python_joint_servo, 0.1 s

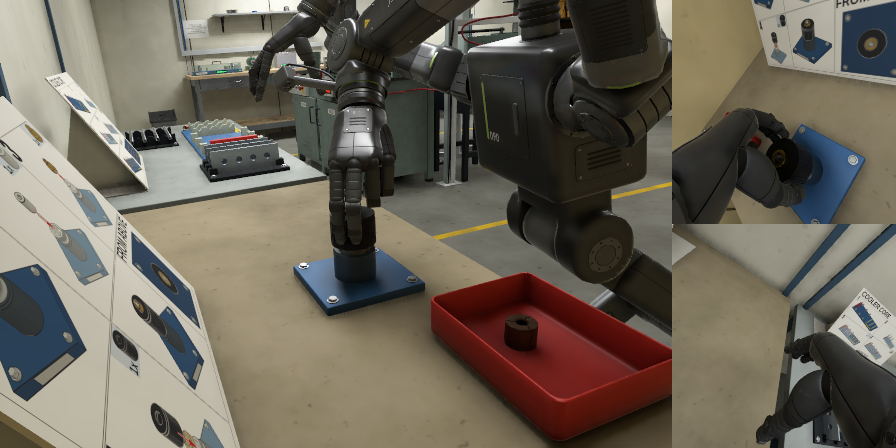R joints 122 41 -76 113 -98 98 -110, 470 -133 213, 0 0 -100, 100 0 0, 96, tips 15 -12 123, 21 106 124, 4 106 125, -13 107 122, -28 104 102. L joints -32 147 47 119 97 -93 142, 440 250 85, 1 1 -100, -27 -96 -1, 65, tips 15 -7 124, 24 -86 126, 6 -87 126, -10 -40 66, -22 -39 59. Torso joints 187. Camera 545 820 295, -14 -93 -34, -98 17 -7
right.servo_j([2.132, 0.714, -1.333, 1.973, -1.709, 1.714, -1.915])
right.gripper.move(0.096)
right.move_thumb(0.015, -0.012, 0.123)
right.move_index(0.021, 0.106, 0.124)
right.move_middle(0.004, 0.106, 0.125)
right.move_ring(-0.013, 0.107, 0.122)
right.move_little(-0.028, 0.104, 0.102)
left.servo_j([-0.562, 2.559, 0.821, 2.079, 1.693, -1.624, 2.484])
left.gripper.move(0.065)
left.move_thumb(0.015, -0.007, 0.124)
left.move_index(0.024, -0.086, 0.126)
left.move_middle(0.006, -0.087, 0.126)
left.move_ring(-0.010, -0.040, 0.066)
left.move_little(-0.022, -0.039, 0.059)
torso.move(0.187)

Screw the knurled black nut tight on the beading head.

right.servo_j([2.134, 0.715, -1.331, 1.974, -1.707, 1.716, -1.914])
left.servo_j([-0.705, 2.565, 0.944, 1.936, 1.813, -1.822, 2.734])
left.move_thumb(0.015, -0.006, 0.124)
left.move_index(0.023, -0.087, 0.126)
left.move_little(-0.021, -0.039, 0.060)
